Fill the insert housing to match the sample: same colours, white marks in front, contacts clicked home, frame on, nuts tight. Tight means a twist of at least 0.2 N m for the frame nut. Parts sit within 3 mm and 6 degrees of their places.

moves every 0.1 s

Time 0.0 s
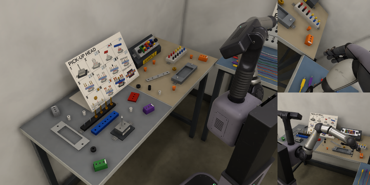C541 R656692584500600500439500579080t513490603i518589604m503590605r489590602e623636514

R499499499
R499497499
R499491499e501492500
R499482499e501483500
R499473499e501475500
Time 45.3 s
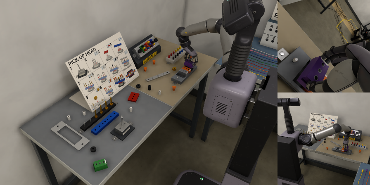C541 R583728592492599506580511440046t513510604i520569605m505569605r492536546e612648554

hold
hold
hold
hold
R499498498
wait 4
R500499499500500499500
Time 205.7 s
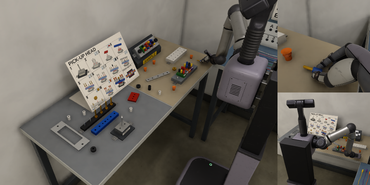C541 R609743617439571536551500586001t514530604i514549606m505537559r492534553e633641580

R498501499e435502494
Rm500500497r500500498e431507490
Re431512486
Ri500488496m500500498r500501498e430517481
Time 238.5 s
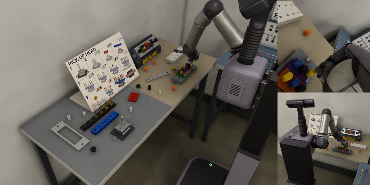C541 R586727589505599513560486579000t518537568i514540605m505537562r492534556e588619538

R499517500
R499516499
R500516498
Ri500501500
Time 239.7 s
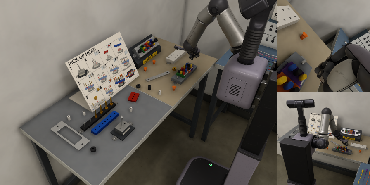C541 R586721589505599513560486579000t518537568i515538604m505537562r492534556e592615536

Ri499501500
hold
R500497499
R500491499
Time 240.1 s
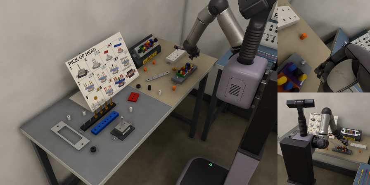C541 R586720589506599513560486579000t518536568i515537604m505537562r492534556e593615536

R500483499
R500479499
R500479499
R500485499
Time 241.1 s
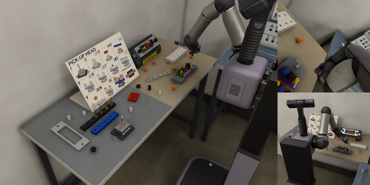C541 R586713589506599513560486579000t518536568i515537604m505537562r492534556e598610534

R490507492494498503500
R482513485489495506500e501501506
R473518478485493509500e499502506
R462521471481490513500e498503506
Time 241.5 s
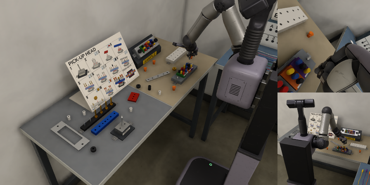C541 R580718584499600501556500583000t518536568i515537604m505537562r492534556e598611536

R450522464477487518500e499504509
R438520458475484523500e499505511
R427514454475481528500e500506513
R417505452477479534500e500507515
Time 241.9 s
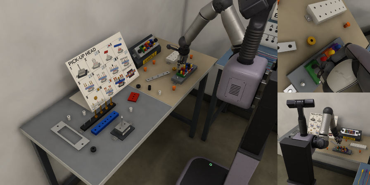C541 R563723572481595476540530586000t518536568i515537604m505537562r492534556e597612539

R408493453481478540500e500507516
R402479458487479546500e500508518
R400464468494483550500e500510519
R403450482502489552500e501511520
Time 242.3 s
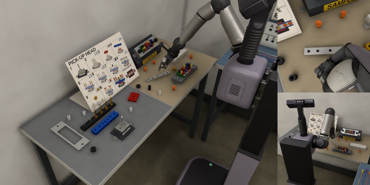C541 R528717556446569451494555583000t518536568i515537604m505537562r492534556e597615544

R411438499510497551500e501512521
R424431517519507548500e501513521
R441430535525517541500e501513522
R462435551529528531500e501515522
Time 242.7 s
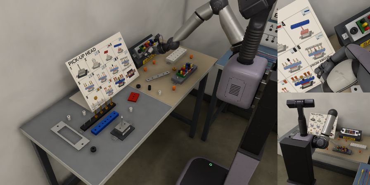C541 R502695561415540465477531592000t518536568i515537604m505537562r492534556e597618550

R485446563530537518500e502515521
R508460568528544504500e502516521
R529476567522548489500e502516520
R546493559514549475500e502515518
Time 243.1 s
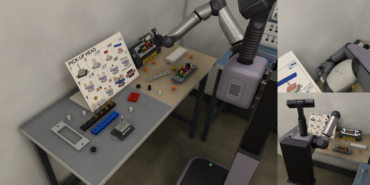C541 R503682584409538518520501598000t518536568i515537604m505537562r492534556e598623556

R556509547505545463500e500513514
R557523534496535455500
R551530523488524453500
R542532515482515455500e492505498
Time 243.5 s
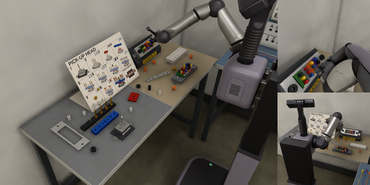C541 R520689596443569545551486585000t518536568i515537604m505537562r492534556e598627560

R534530507479509460500e491503495
R527525501477504466500e490501493
R522520495477501473500e492501494
R517515493477499478500e494501495
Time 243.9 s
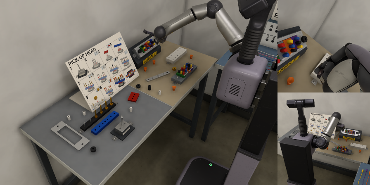C541 R532699597482595526551486585000t518536568i515537604m505537562r492534556e595627558

R513512491479498483500e495501496
R509508491481497487500e495501497
R506505491485497490500e496501498
R504503492488498493500e497501498
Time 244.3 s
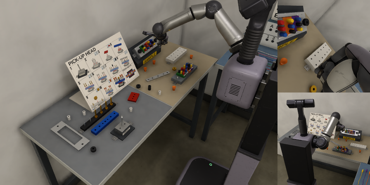C541 R535702594497600506547496588000t518536568i515537604m505537562r492534556e593628557

R503502494492498495500e497501498
R502501496495499497500
hold
R500499498
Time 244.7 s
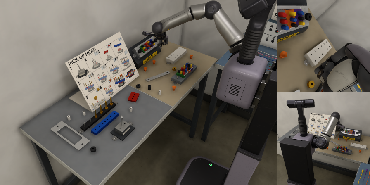C541 R536703593500600500546500589000t518536568i515537604m505537562r492534556e593628557

hold
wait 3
Rt500501502i499504502
Rt499500512i498516504m500501510
Rt497486530i499532504m499510527
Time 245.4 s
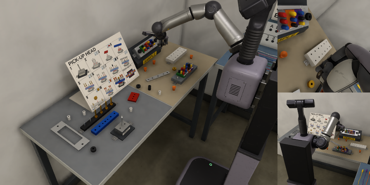C541 R535703593500600500546500589000t518537575i514547606m505537568r492534556e593628557

Rt495462534i503539501m499535539
Rt496454523i506535498m500546533
Rt498467508i505523496m500542516
Rt499483498i504512497m501524502
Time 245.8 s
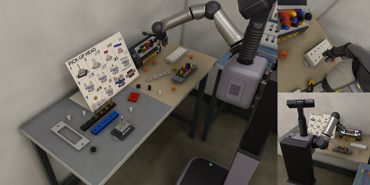C541 R536703593500600500546500589079t513493604i518587605m504583606r492534556e593628557

Rm501511499
hold
hold
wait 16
R495505492500507500500
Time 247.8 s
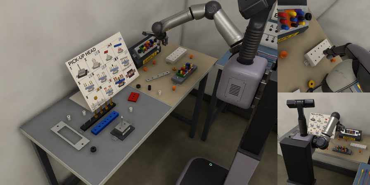C541 R536703593500600500546500589080t513490603i520589604m505590605r492534556e593628557

R489511485500515500500
R484516478500521500500
R482518475500523500500
R482518475500524501500
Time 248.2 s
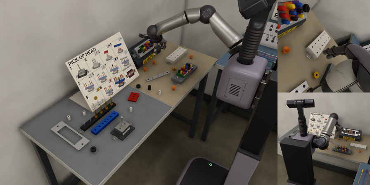C541 R531707588500600500561500579080t513490603i520589604m505590605r492534556e585634554

R482518475500524501500
R483518476500524501500
R484517477500522500500
R489512483500515500500
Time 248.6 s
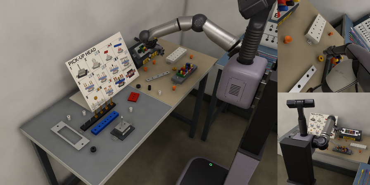C541 R527713581499600500578501563080t513490603i520589604m505590605r492534556e577644550

hold
hold
R501499498500501500500
hold
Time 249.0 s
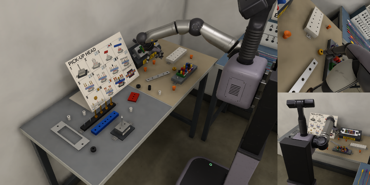C541 R524715578499600500584501555080t513490603i520589604m505590605r492534556e574647549

hold
hold
B501502501
B503508503
B506516507
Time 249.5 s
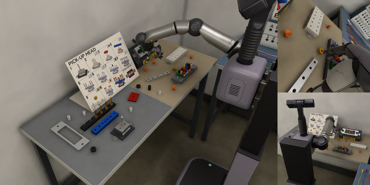C541 R524715577499600500584501555080t513490603i520589604m505590605r492534556e573647548

B509524510
B511533514
B514541517
B516547520
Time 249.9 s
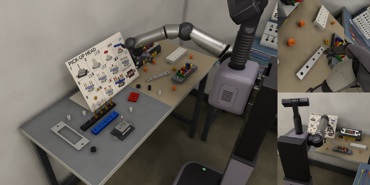C541 R509715564500600500582501558080t513490603i520589604m505590605r492534556e559647537

B518553523
B520558525
B521562527
B522565528
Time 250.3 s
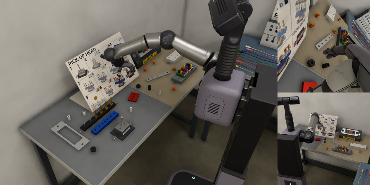C541 R479715535500600500577500564080t513490603i520589604m505590605r492534556e535647516

B523568529
B523568529
B523568529
R501499499 B522566529
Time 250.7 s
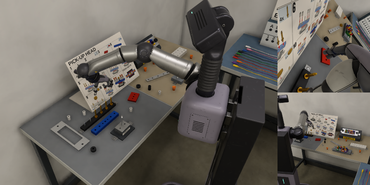C541 R454715507500600500571500570080t513490603i520589604m505590605r492534556e509647488

B521564528
B520560526
B519556524
B518550522
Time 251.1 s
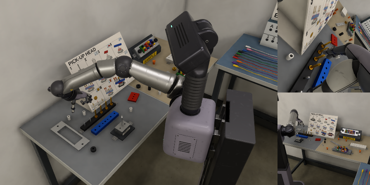C541 R431715475500600500566500575080t513490603i520589604m505590605r492534556e488647461

B515543519
B513536515
B510528512
B507520509
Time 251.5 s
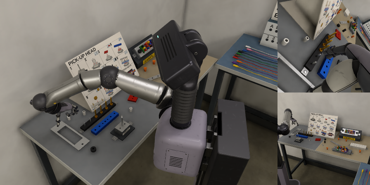C541 R417715453500600500562500579080t513490603i520589604m505590605r492534556e475647444

B504512505
hold
hold
hold
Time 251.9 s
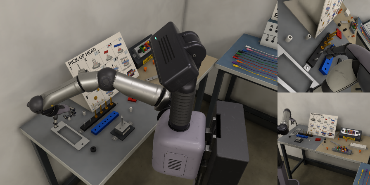C541 R416715451500600500561500579080t513490603i520589604m505590605r492534556e473647440

hold
hold
hold
hold
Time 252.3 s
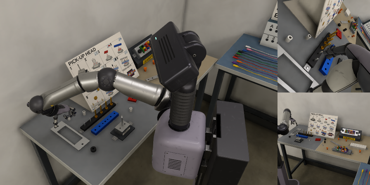C541 R416715452500600500561500579080t513490603i520589604m505590605r492534556e473647440

hold
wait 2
R501501499
R501514500
R502529502
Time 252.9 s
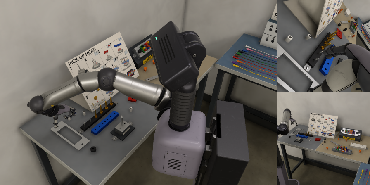C541 R416716452500600500561500579080t513490603i520589604m505590605r492534556e473647440

R502544503
R501551504
R501551503501499500500
R501547502
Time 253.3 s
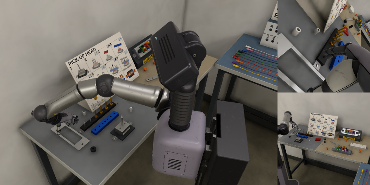C541 R416731453500600500561500579080t513490603i520589604m505590605r492534556e470656441

R502540501
R502531500500500500500
R501520500
hold
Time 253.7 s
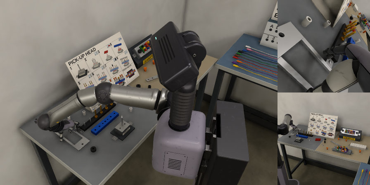C541 R417741453500600500561500579080t513490603i520589604m505590605r492534556e469665440

hold
hold
hold
Rm499499500
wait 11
Rm499499501
hold
hold
hold
hold
hold
hold
Rm498498500
hold
hold
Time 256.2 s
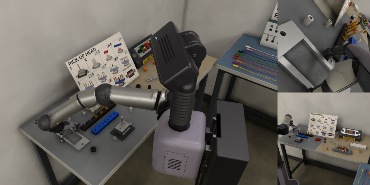C541 R417743454501600500561499579080t512490603i520589604m505590605r492534556e469666440

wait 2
Rm499499500
hold
Rt500510501i500492501m500494500
hold
Rt500509501i500493500
Rt500505501i500495500m500493501
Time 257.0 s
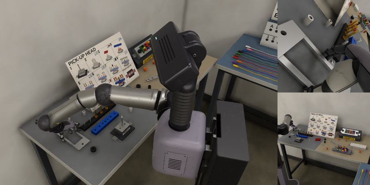C541 R417743453501600500561499579072t513498604i520581605m506586605r492534556e469666440

Rt500501500i500494500
Ri500499500
Rt500501500m499494500
hold
Rm499494500
Rm500494501
Rm500494501
hold
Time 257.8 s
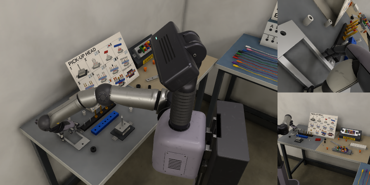C541 R417743454501600500561499579070t513498604i520581605m506581605r492534556e469666440

hold
Rm499495500
hold
Rt500503500i500497500m499499500
Rt500511501i500493501m500496500r500500499
Rt501520500i499489501m500492500r500500497
Rt501525500i499486501m499488500
hold
R501493499t501525499i499485501m499487500r500500498
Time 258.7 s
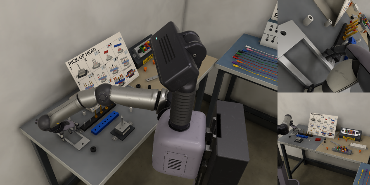C541 R417743453501600500561499579067t513501604i520580605m506580605r492534553e469666440

R501478499r500500498
R501461500r500500498
R502447501
R504447502500497500500r500500498e509459506
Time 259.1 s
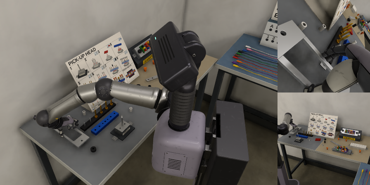C541 R417734454500600500561500579066t512500605i520579605m505579605r492534551e470658441

R506458504500491500500e511460506
R506471505499484500500
R506481505499479501500r500501498
R506485505499476501500
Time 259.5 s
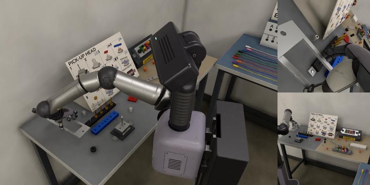C541 R418723455500600499549501587066t512500605i520579605m505579605r492534549e474646444

R507488504499475501500
R508489505499475500500
R508489505498475500500r500501499
R508489506498475500500
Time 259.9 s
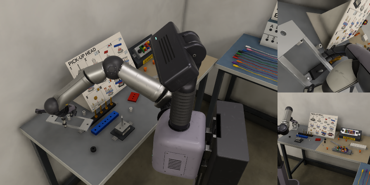C541 R420720457500600498524502597066t512500605i520579605m505579605r492535547e479637448

R508490506498474500500
R508490506499474500500
R508490506499474500500
R508490506499474500500
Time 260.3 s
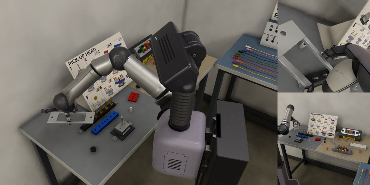C541 R422717459501600496495504600066t512500605i520579605m505579605r492536547e485631453

R508490506498475500500e522483516
R508490506498475500500
R508490507498475500500
R508490506499474500500
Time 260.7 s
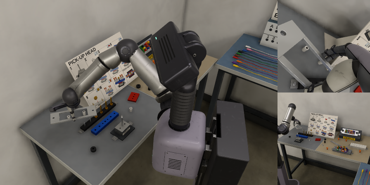C541 R424714462502600494468506594066t512500605i520579605m505579605r492536547e492626459

R508490506499474500500
R508490506499474499500
R508490506499474499500
R508490506499474499500
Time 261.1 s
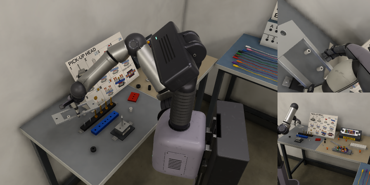C541 R427712464504600494445507583066t512500605i520579605m505579605r492536547e500624466

R507490506499475499500
R507490506499475499500
R507491506499475499500
R508490506499474499500
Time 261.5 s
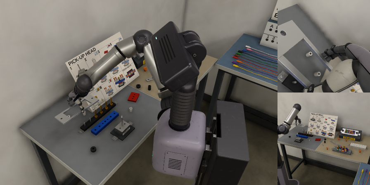C541 R429709467507600495422509562066t512500605i520579605m505579605r492536547e507625473

R508490506499474499500
R508490506499474499500
R507490506499474499500
R507490506499475499500
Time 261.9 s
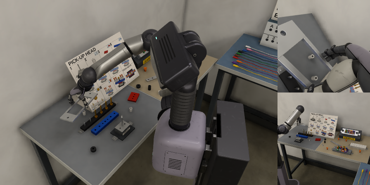C541 R432706469510599496408511537066t512500605i520579605m505579605r492536547e515628480

R507491506500476499500
R506492504500480499500
R504495502500486499500
hold
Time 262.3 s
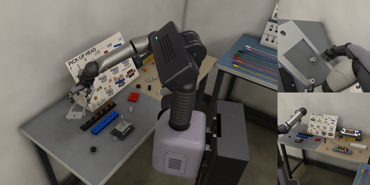C541 R433704471511599498402512516066t512500605i520579605m505579605r492536547e520633486

hold
hold
hold
hold
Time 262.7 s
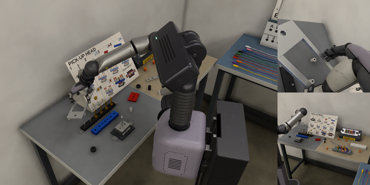C541 R433704471512599498401512512066t512500605i520579605m505579605r492536547e521633486

B498496497
B495489492
B491480485
R503498502 B487471479
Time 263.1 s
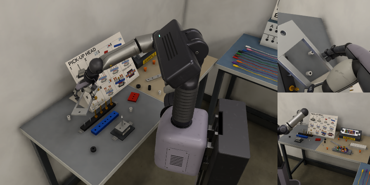C541 R439704479512599498402512515066t512500605i520579605m505579605r492536547e526633490

B483463473
B479457467
B476451462
B473446459
